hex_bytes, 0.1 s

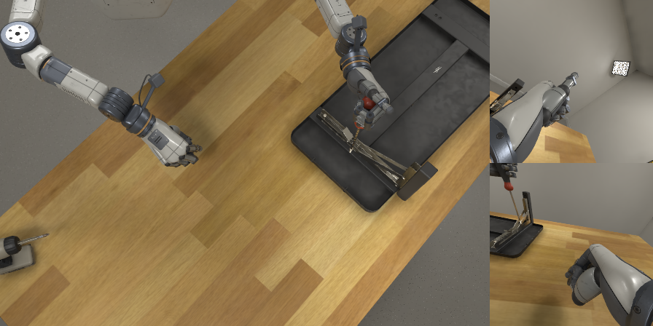R -150 1083 417, 48 86 15, 54 -16 -82, 0, tips 21 44 80, 17 48 124, 6 44 75, -10 40 66, -23 38 60. L 189 888 383, -53 -4 -85, -85 8 52, 0, tips 66 -95 80, 22 -36 65, 5 -33 66, -12 -32 66, -27 -37 69. Camera 1205, -3 94 33, 100 3 0

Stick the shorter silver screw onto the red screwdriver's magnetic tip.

800800800800800800FFF8008008008008008008008008008008008008008008007FC7AA7B1859802807FFF800800800800800800800800800800800800800800800
